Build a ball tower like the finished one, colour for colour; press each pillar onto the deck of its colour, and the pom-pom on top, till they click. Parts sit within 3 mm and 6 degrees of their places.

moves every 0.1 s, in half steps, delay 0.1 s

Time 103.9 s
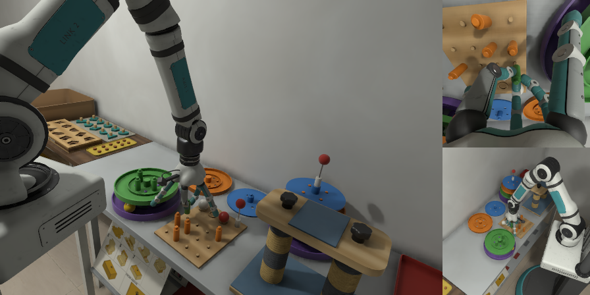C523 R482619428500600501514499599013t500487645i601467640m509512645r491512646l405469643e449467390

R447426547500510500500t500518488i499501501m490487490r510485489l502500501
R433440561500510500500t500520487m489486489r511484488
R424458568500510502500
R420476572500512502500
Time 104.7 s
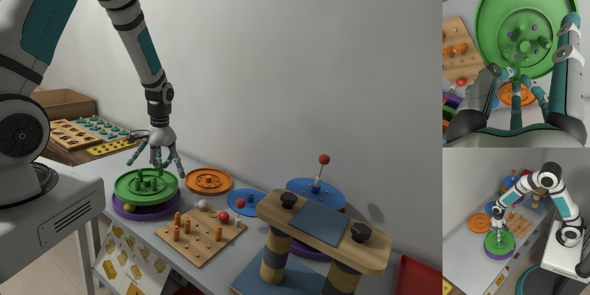C523 R453607456501600500528500596012t500487645i600468640m508512645r491512646l406469643e431464396

R485524512
R498514502
R500504498
hold
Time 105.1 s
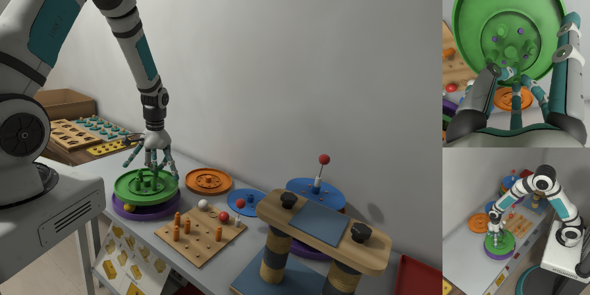C523 R451610458500600500529500596012t500487645i600468640m508512645r491512646l406469643e431466399

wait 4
R502498496
hold
hold
hold
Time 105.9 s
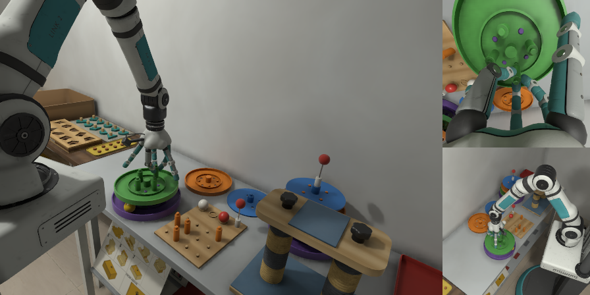C523 R451610457500600500529500596012t500487645i600468640m508512645r491512646l406469643e431466399

R502508496t500519487r510483487l501501500
R502516496
R502518496
R500516498t500520486r511483487l503501501
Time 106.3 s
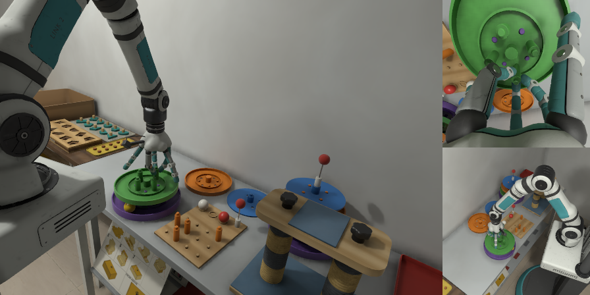C523 R451613457500600500529500596012t500487645i600468640m508511645r491512645l408470644e432468401

R500518498t500521486m489485489
R500522496r511482487l503501501
R501524494t500521486
R501530494t500522484m488484487r512483487
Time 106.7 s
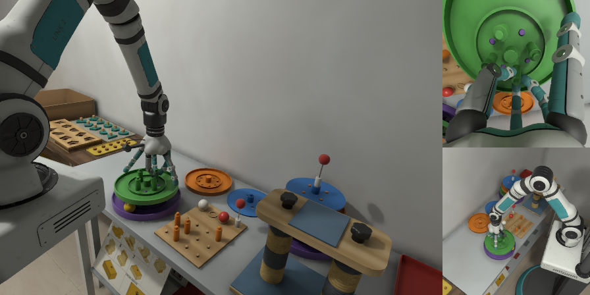C523 R451616457500600501529499596012t500487645i600468640m508511645r492512645l411471645e432469402

R501530494
R501528494t500524483m487482486r513482486
R501518494t500525482m486481485r514480484
R501508494
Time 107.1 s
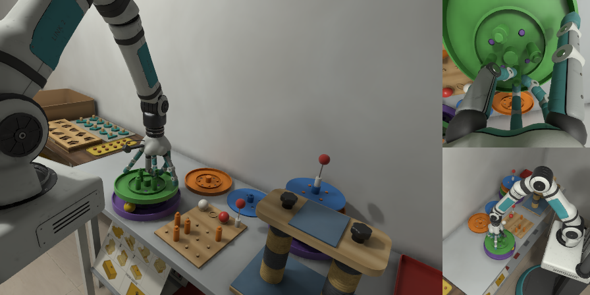C523 R451616457501600501529499596012t500488644i600468640m508512644r492512645l411471645e432469402

R502500496
R502492496t500525481m486480484
R502492496
hold
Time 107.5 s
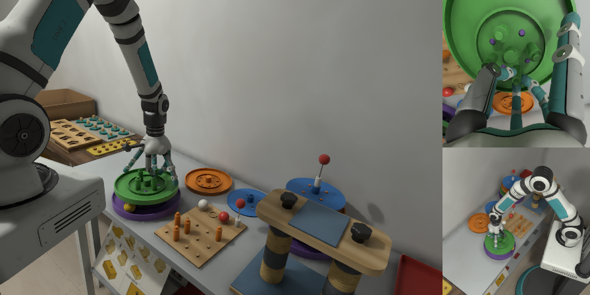C523 R451615457500600500529500596012t500487644i600468640m509511645r492512645l411471645e432469402

hold
hold
hold
R502498498t500514491m492490493r508489493
R502500498t500501500m500499500r500499500
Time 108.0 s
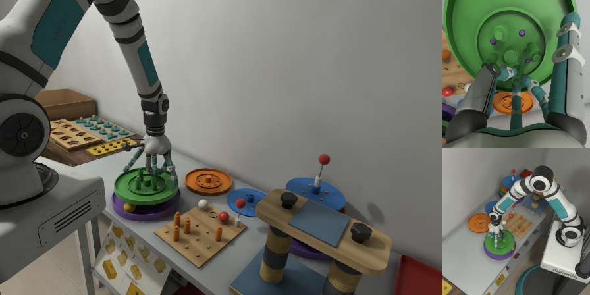C523 R451615457500600501529499596012t500487644i600468640m509511645r492512645l411471645e432469402

Rt500499500m500501500r500501500
R500500496m500501500
Rt500500499r500501499
R502498496t500499499i501500499m500501499r499501499l498499499
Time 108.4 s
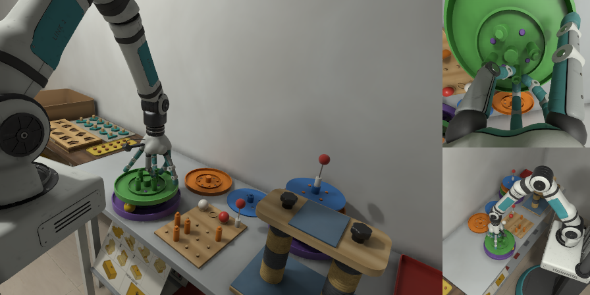C523 R451615457500600500529499596016t500485645i600468640m510513645r491514645l411471645e432469402

R502490498t500496499m502503499r497503500
R502478496
R511462491t500498500i503499498l498500499
R528452485t500498501i508497494m501502501r498501501l489497494
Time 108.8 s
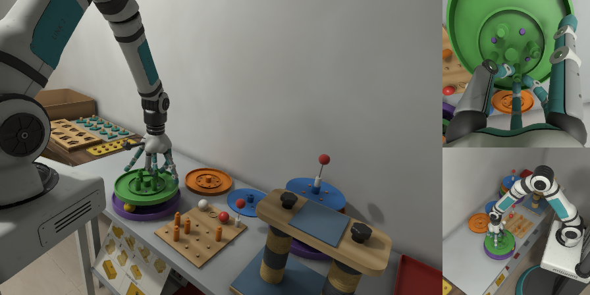C523 R452612457500600500529500596023t500481644i597469642m512515644r489516645l410471644e432466399

R557458472500506500500t500497502i513495490m501502502r498501501l487496492
R583472459500512500500t500495502i510496492m502504502r497504501l484495490
R596486452500514500500t500492501i506498495m504506501r496506501l487496491
R600496450500516500500t500491501i504499496m505507501r495507501l492497493
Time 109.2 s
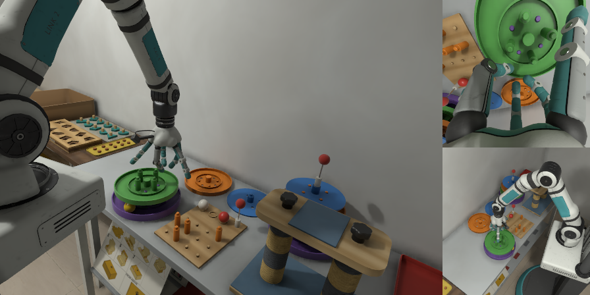C523 R465604450500600501534499594030t500477646i607465634m514519646r486519646l393466635e437463391

R600502450498516500500i505498495l496498496
R600508450498516498500t500497500m502503500
R598516450500516498500
R596522450500516498500l496499496
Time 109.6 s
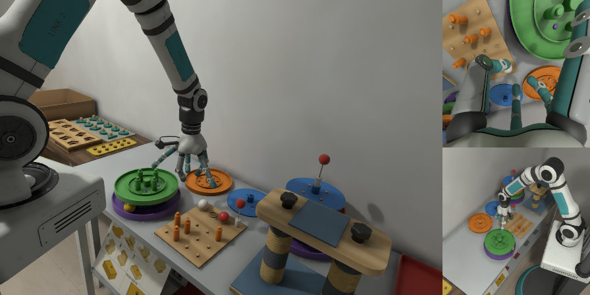C523 R487606440500600500545500589045t500469647i612463630m518524647r482524647l390464632e448465388

R596528452500516500500
R591534456500516500500
R577544460498512498500
R560550468498506498500
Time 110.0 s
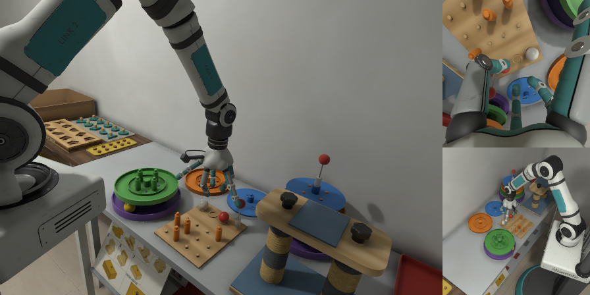C523 R507613430499600500555500583045t500469647i613463629m518525647r482525647l389464631e460472387

R534542482
R515528492
R502514496
hold
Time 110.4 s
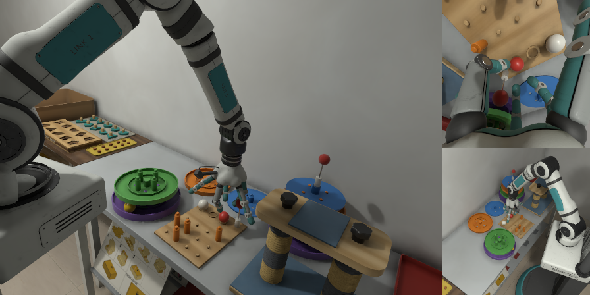C523 R514621426500600500556500583045t500469647i613463629m518525647r482525647l389464631e466477389

R498498500
hold
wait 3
R498498500
hold
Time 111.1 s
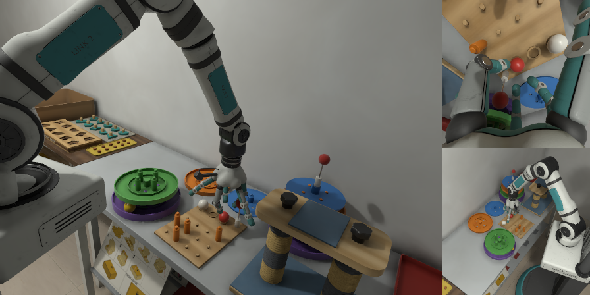C523 R514621426500600500556500583045t500469647i613463629m518525647r482525647l389464631e465477389

hold
hold
R496520500
R496540500502500500500
R498542500
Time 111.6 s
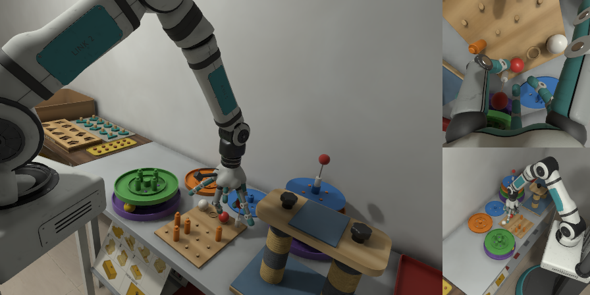C523 R513624427500600500556500583045t500469647i613463629m518525647r482525647l389464631e467480390

R500532498t500502500m499499500r502498500l498499498
R498520498t500505500m497496500r504495500
R498510498t500505500
Rt500505500m497496500r504495499
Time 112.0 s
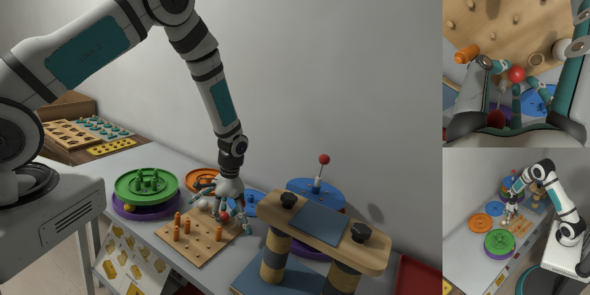C523 R513631427500600500556500583039t500473647i613463629m516523647r484522647l389464631e469483392

Rr501499499
Rt500503499i499501501m498497499r502497499l499500499
Rt500506497i495502505m497496498r503495498l502501502
Ri494502505l505502505
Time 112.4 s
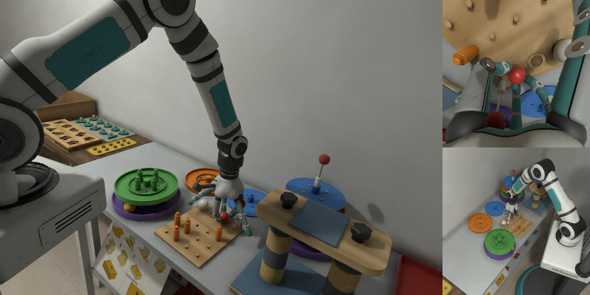C523 R513631427500600500556500583033t500475647i612463629m515520647r486520647l389464631e469483392

Rt500506497i494502505m497495497r504494497l507502505
Ri494502505l507502505
Ri494502505l506502505
Rt500507497i494502504l506502504
